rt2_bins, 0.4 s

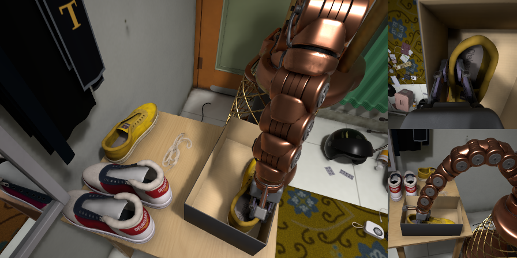R 621 164 71, 23 18 -96, 23 -96 -13, 19. Camera 903 124 677, -53 -35 -77, -58 81 3

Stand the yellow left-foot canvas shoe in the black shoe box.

0 117 122 172 128 128 128 195
